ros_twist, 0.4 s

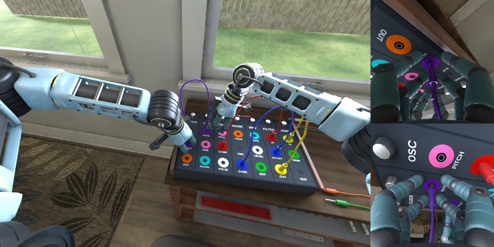R 528 -22 96, -9 32 -94, -97 -26 1, 25, tips 19 -21 131, 19 20 131, -19 12 133, -19 -12 133. L 438 72 95, 31 -16 -94, 68 73 10, 27, tips 19 20 131, 19 -22 131, -19 -11 132, -19 13 134. Base. Camera 130 14 537, 66 12 -75, 18 -98 0

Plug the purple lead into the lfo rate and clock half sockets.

right_twist: {linear: {x: 0.001, y: 0.001, z: 0.019}, angular: {x: -0.07, y: -0.04, z: 0.00}}
right_gripper: {position: 0.021}
right_thumb: {thumb_x: 0.000, thumb_y: 0.007, thumb_z: 0.000}
right_index: {index_x: 0.000, index_y: -0.007, index_z: 0.000}
right_middle: {middle_x: 0.000, middle_y: 0.039, middle_z: 0.015}
right_ring: {ring_x: 0.000, ring_y: -0.040, ring_z: 0.015}
left_twist: {linear: {x: 0.002, y: 0.000, z: 0.021}, angular: {x: -0.01, y: 0.13, z: -0.02}}
left_gripper: {position: 0.022}
left_thumb: {thumb_x: 0.000, thumb_y: -0.009, thumb_z: 0.000}
left_index: {index_x: 0.000, index_y: 0.009, index_z: 0.000}
left_middle: {middle_x: 0.000, middle_y: -0.030, middle_z: 0.011}
left_ring: {ring_x: 0.000, ring_y: 0.032, ring_z: 0.011}
cmd_vel: {linear: {x: 0.000, y: 0.000}, angular: {z: 0.000}}
